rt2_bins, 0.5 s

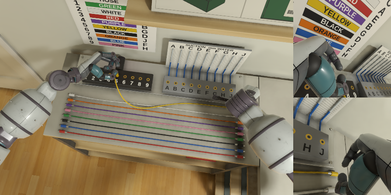R 885 -373 50, -15 -25 -96, 89 -45 -2, 8, tips 24 38 134, 26 78 136, 9 54 93. L 934 195 131, 1 -91 -41, -100 -1 1, 3, tips 24 -42 133, 26 -75 135, 8 -54 93. Base. Camera 478 -9 1094, 34 6 -94, 16 -99 -1

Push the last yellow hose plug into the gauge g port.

0 129 120 99 144 126 139 236 128 128 128 128 128 128 128 128 128 128 128 128 128 128 128 250 128 128 128 128 128 128 128 128 128 128 128 128
